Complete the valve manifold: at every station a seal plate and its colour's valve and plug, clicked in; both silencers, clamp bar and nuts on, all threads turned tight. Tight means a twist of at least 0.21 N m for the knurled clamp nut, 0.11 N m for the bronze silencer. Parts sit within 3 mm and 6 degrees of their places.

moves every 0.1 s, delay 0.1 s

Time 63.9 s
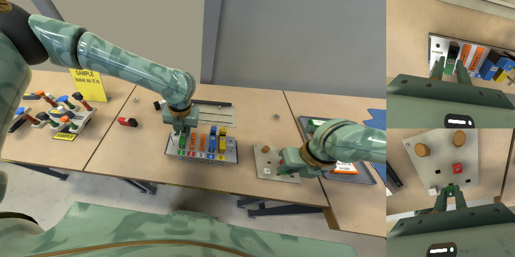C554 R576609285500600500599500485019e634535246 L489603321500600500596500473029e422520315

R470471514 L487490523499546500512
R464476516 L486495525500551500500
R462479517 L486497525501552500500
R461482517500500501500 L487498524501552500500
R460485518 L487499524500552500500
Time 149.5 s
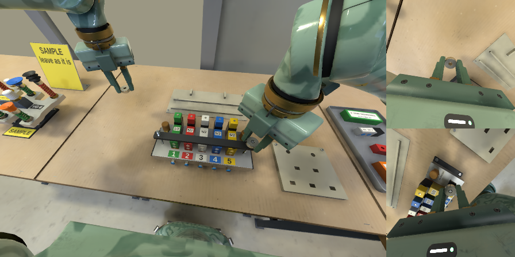C554 R534569288500600500558500419026e603536284 L451563330499600500594501535027e392502290

L534483458500485499500e510483497
L534484458499485499500e513483499
L534485458499484499500e518479498
L535487457500484500500
L534491458500485500500
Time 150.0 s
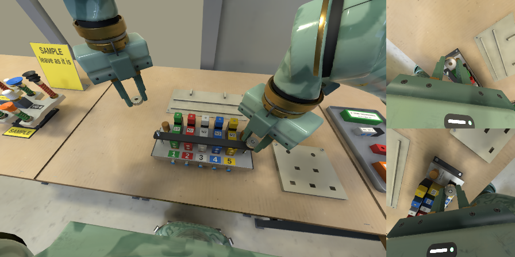C554 R534568288500600500558500419026e603536283 L469555308499600501580500560027e400490288

L528502466499488499500
L520514476499491499500
L511519487
L504518495
L501511499
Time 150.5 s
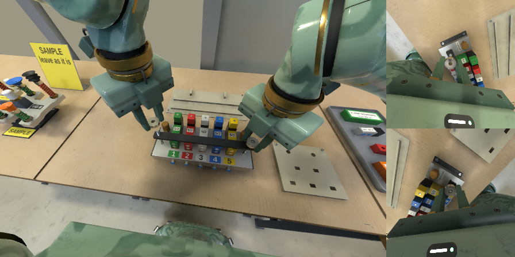C554 R534568288500600500558500419026e603536284 L477561297499600500571501570027e409486289

L500505499
hold
L500500500
hold
hold
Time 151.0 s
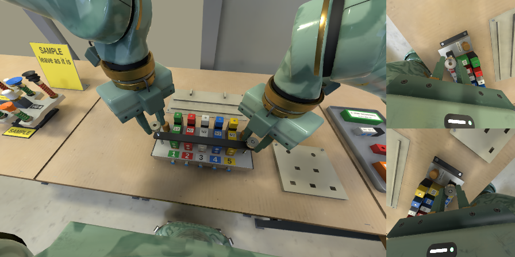C554 R534569288500600500558500419026e603536283 L477563298500600500571500570027e409487290

L501502499
L501505499
L500507500
L500506500500500499500
L500503499
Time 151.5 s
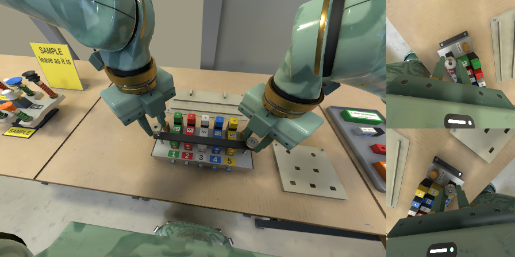C554 R534568288500600500558500419026e603536283 L477565298500600500571500570027e409488291

hold
hold
L500503499
L500506499
L500506500
L501505500
